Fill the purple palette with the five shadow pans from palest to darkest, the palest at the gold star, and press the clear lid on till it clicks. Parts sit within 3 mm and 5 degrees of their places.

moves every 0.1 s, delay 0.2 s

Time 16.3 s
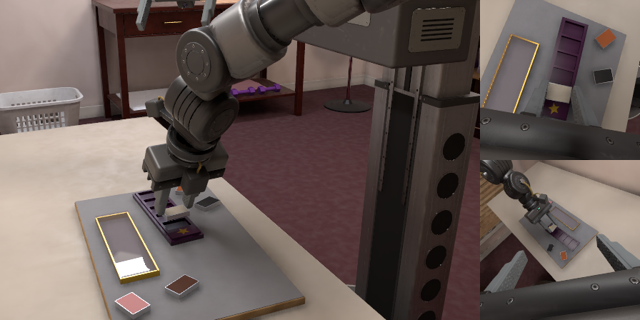C522 R472533494489563423402505519110e443495595 L477596439476587543587500549037e539500383

hold
hold
L499504501
L499507501
L499508501
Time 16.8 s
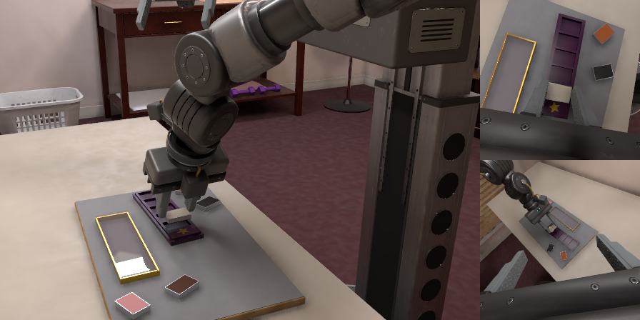C522 R472533494489563423402505519110e443495595 L477597439477587543588500547037e539501383

L500507500
L500506500
L500505500
hold
hold
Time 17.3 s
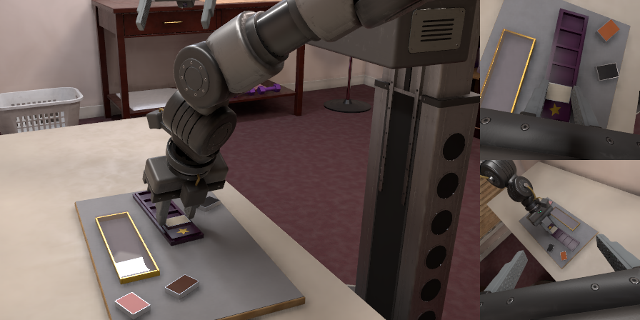C522 R472533494489563423402505519110e443495595 L477600439477587543588500547037e538503383

hold
L500500500500500500514
L500500500500500500511
hold
hold
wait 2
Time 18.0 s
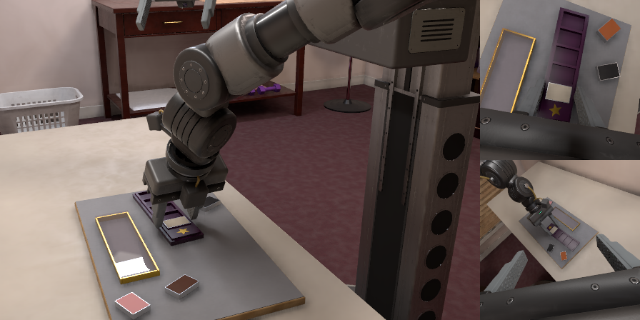C522 R472533494489563423402505519110e443495595 L477601439477587543588500547048e538504383

L500496501
L500489500
L499483496500496500500
L498481488500488500500
L496482479500478500500
L494485469500468500500
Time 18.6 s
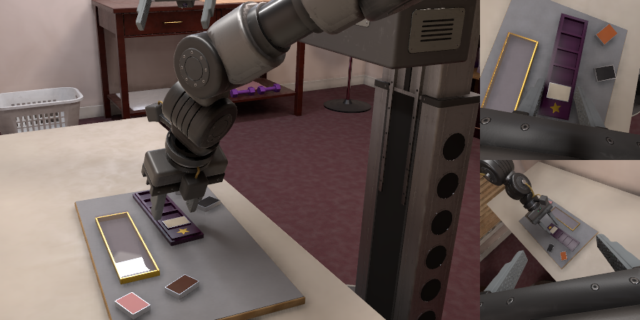C522 R472533494489563423402505519110e443495595 L477596438476587542587500550048e539502383

L493489463500462500500
L493493461500460500500
L492495461500460500500e513498494
L493496461500460500500e507498497
L493497460500460500500e500496500
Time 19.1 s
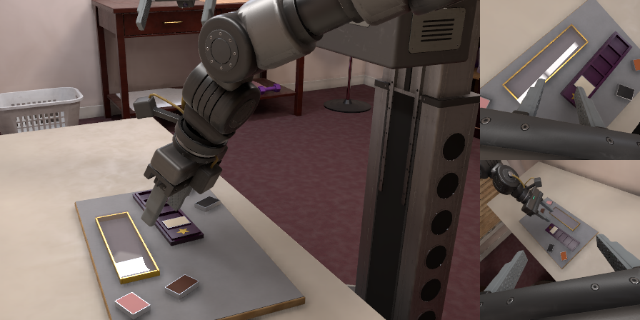C522 R472533494489563423402505519110e443495595 L474591424458587526553500585048e549500377

L494499460500460500500
L494500460500460500500
L494502461499460500500
L495505461499460500500
L495507461499460500500
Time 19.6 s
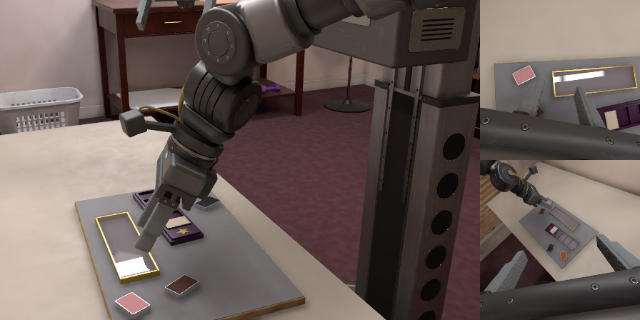C522 R472533494489563423402505519110e443495595 L471590403452587492482499598048e549499377

L496510466500464500500e475504514
L497513474500472500500
L499513483499482500500
hold
hold
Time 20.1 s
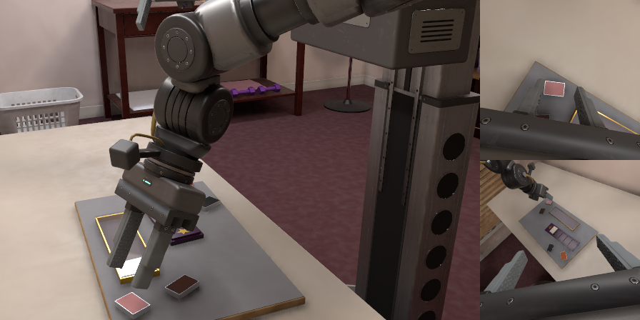C522 R472533494489563423402505519110e443495595 L468594388463587468434499575048e540501382

L501500500
hold
L500502500
L500508500500499499500
L500515500
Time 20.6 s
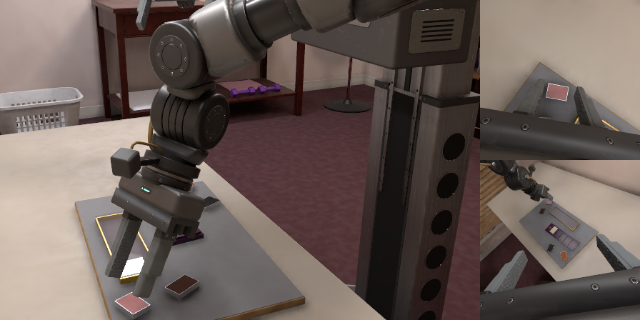C522 R472533494489563423402505519110e443495595 L469596386465587465429500570048e538503383

L500517500
L501515500
L500508500
hold
hold
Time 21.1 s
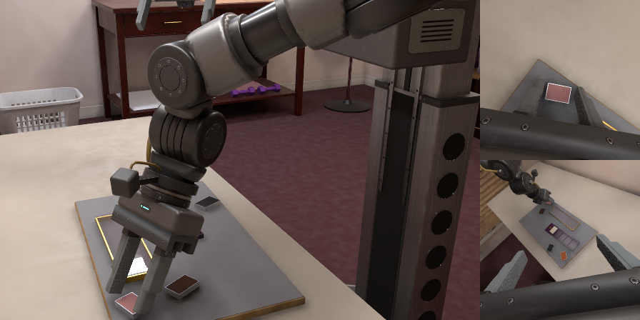C522 R472533494489563423402505519110e443495595 L469602386466587464428501569048e537506384

L500499500500500500478
hold
L501500500
hold
hold
L500500500
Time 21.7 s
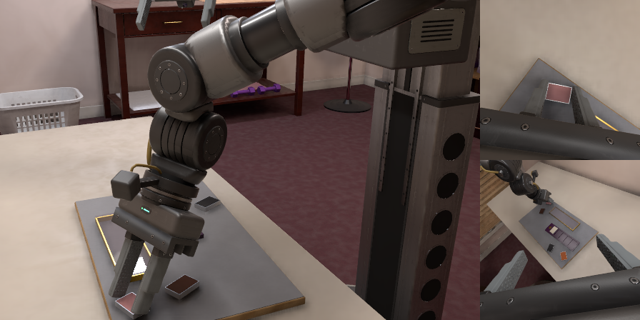C522 R472533494489563423402505519110e443495595 L469602386466587464428501569037e537507384

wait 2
L500491500
L500483502500501501500
L500478509500508500500
L500480519500517500500
L500483531500527500500
L502488538500535500500e518490489
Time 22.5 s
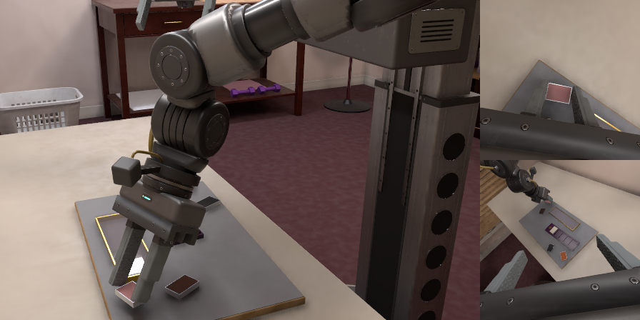C522 R472533494489563423402505519110e443495595 L469598386465587465429500570037e538504383

L502492543501539500500e517492490
L503494545501541500500
L503497545501540500500
L503498545500541500500
L503500545500541500500
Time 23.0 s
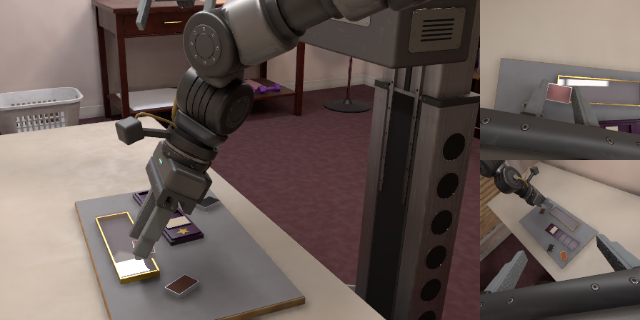C522 R472533494489563423402505519110e443495595 L470591405452587489479501598037e545499379

L503500545501541500500
L504502546501541500500e489499506
L505503545501540500500
L505506544500540500500
L505509542500539500500
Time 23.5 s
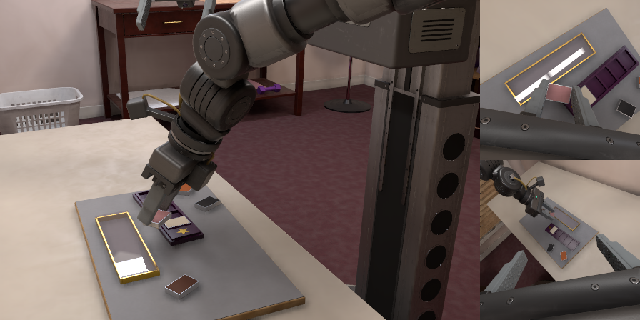C522 R472533494489563423402505519110e443495595 L471591427456587522545501589037e545500379

L504513535500533500500
L503514525501523500500
L502510513500512500500
hold
hold
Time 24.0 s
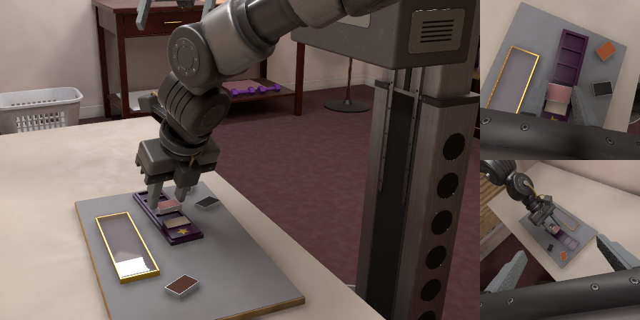C522 R472533494489563423402505519110e443495595 L473595444474587541585501553037e535501386

hold
hold
L500503500
L500505500
L500507501
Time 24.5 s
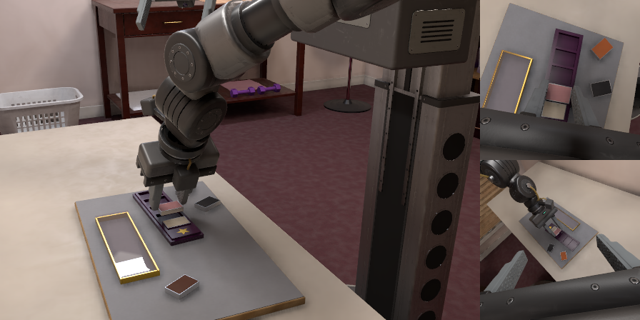C522 R472533494489563423402505519110e443495595 L474597446477587543589501546037e534502386

L499506500
L500506500
L500505500
hold
hold
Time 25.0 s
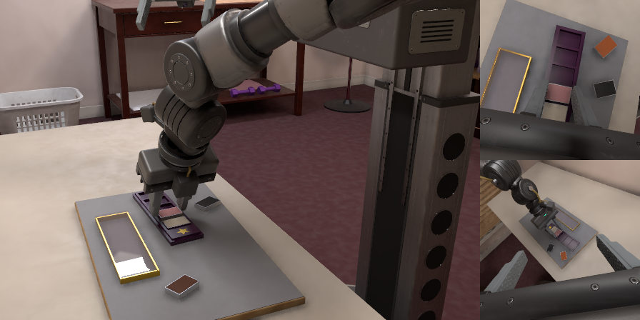C522 R472533494489563423402505519110e443495595 L474600446477587543589501546037e533504387

hold
L500500500501500500514
L500500500501500500511
hold
hold
L500498500
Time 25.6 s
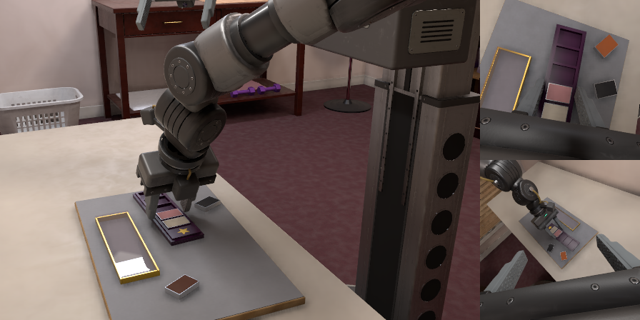C522 R472533494489563423402505519110e443495595 L474601446477587543589500547051e533505387

L500492500
L500485501500499500500
L501480507499494500500e501484499
L502478515499487499500
L502481525499477499500
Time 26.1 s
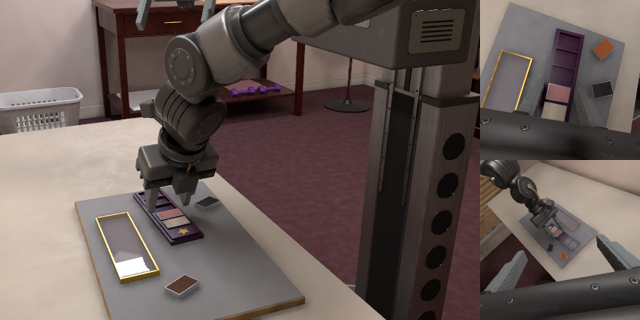C522 R472533494489563423402505519110e443495595 L473597446476587543588500548048e534503386

L502486533499469499500
L502491538499465499500
L503496538499465499500
L503502538500464499500e454496546
L503507537500465499500
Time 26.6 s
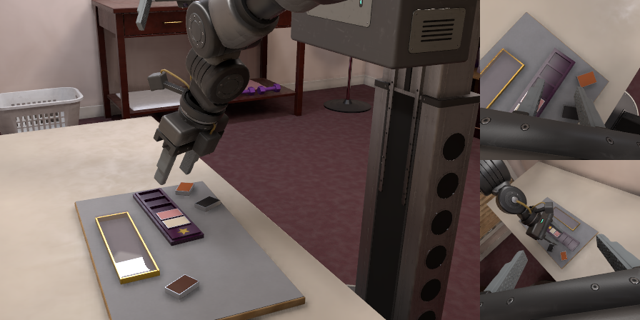C522 R472533494489563423402505519110e443495595 L475590460462588528559500581048e529499390

L503513529500473499500
L502516520500481499500
L501512509500489499500
hold
L501501499
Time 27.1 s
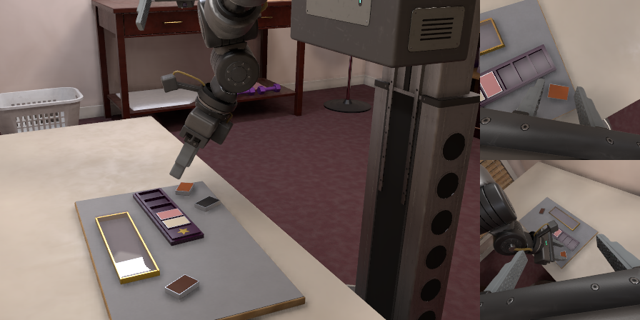C522 R472533495489563423402505519110e443495595 L476595474455589508518500598048e509500413

hold
hold
L501508500
L501516500499501500500
L501519500
L500514500
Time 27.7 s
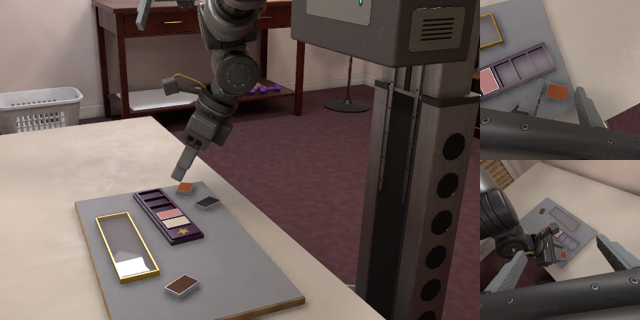C522 R472533494489563423402505519110e443495595 L476596474455589507516500599048e508501415

L500508500
hold
hold
L500499500500500500478
hold
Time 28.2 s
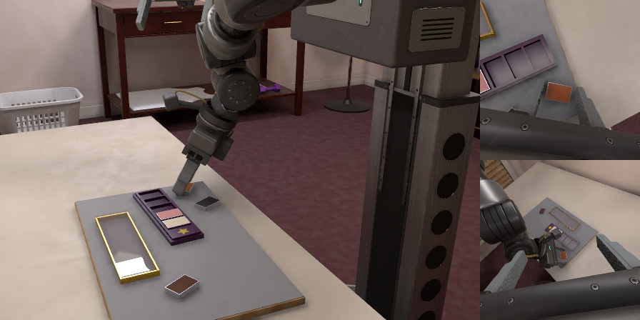C522 R472533494489563423402505519110e443495595 L476602474455589507517501599048e508507415

hold
hold
hold
hold
L500492500
L500483499500501500500
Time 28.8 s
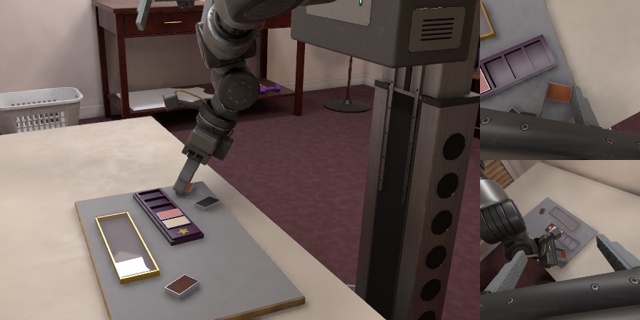C522 R472533494489563423402505519110e443495595 L476602474455589507517501599037e508507415

L499477495500506500500
L497478489500514500500e516482474
L494483481500523500500e529487460
L492488475501531500500e535492454
L492494473501534500500
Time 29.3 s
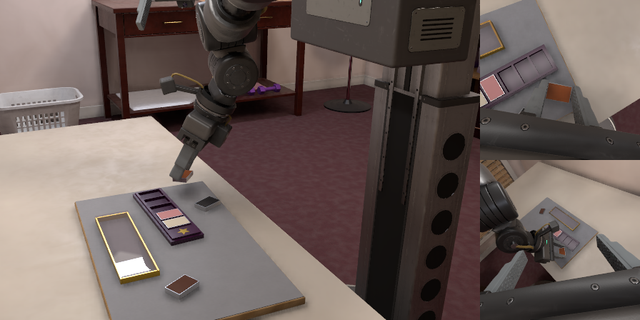C522 R472533494489563423402505519110e443495595 L475594471456589512528501596037e510501411

L492497472501535500500
L492503472500535500500
L492506473500534500500
L494512478500528500500
L496515484500520500500
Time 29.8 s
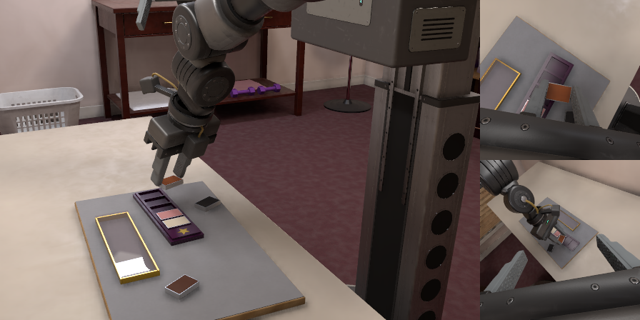C522 R472533494489563423402505519110e443495595 L471593458470589534575500566037e525499394

L499512492500510501500
L499505497500504501500
hold
hold
hold
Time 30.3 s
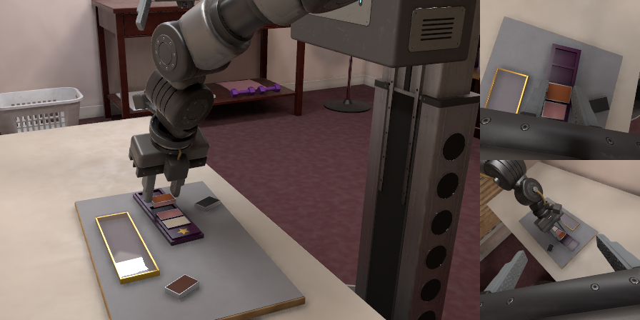C522 R472533494489563423402505519110e443495595 L470597453478589540589501546037e526501392

L501503501
L501505501500499499500
L501507500
L500506500
L501506500
L500505500
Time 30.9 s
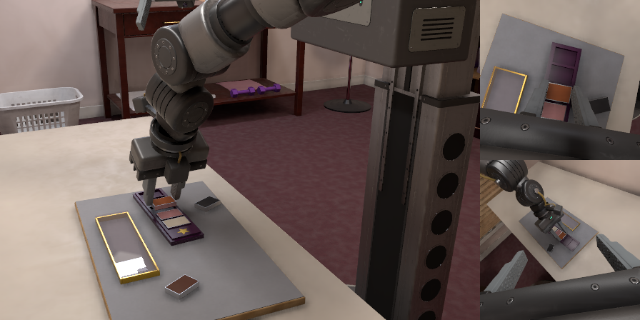C522 R472533494489563423402505519110e443495595 L470599453479589540588500547037e526502393

hold
L500501500
hold
hold
L500500500500500500514
L500500500500500500511
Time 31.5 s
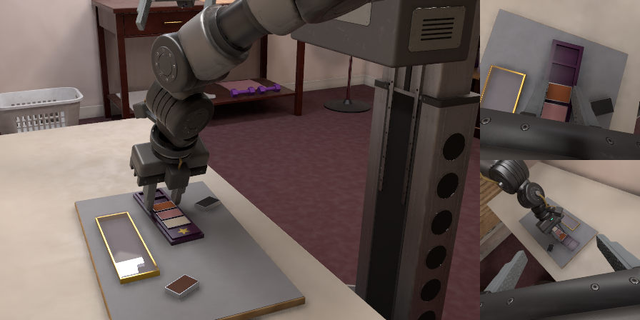C522 R472533494489563423402505519110e443495595 L470601453479589540588500547037e526504393

hold
hold
L500496500
L500489500
L501482495500499500500
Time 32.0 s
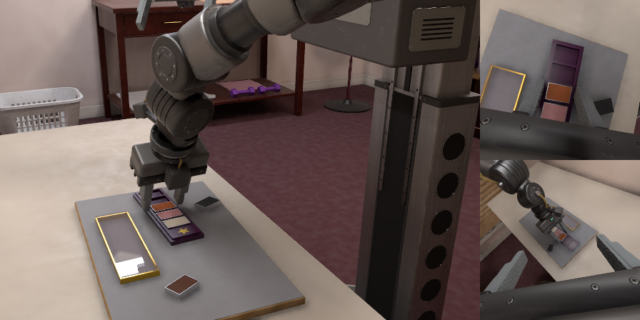C522 R472533494489563423402505519110e443495595 L470601453479589540588500547048e526504393

L504479486500497500500
L507480471500494500500e522482482
L511484456500491500500e531486477
L513488446500488500500e538490474
L514492441501487500500e541494474
